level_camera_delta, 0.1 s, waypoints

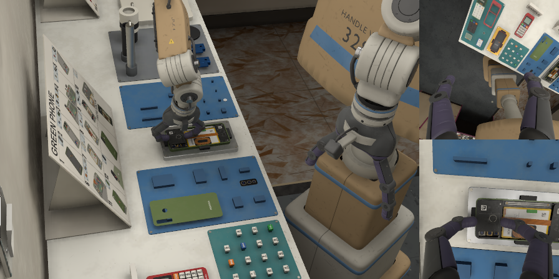R -23 1075 1117, -10 96 25, 96 3 26, 38, tips 0 -28 130, 0 27 130. L 259 679 619, 0 100 0, -69 0 72, 126, tips 0 75 146, 0 -74 147. Base. Camera 1096, 4 69 72, 100 -6 0

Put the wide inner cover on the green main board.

R500502500501500500499t500499500i500501500 L500500500500500500500 B500500501
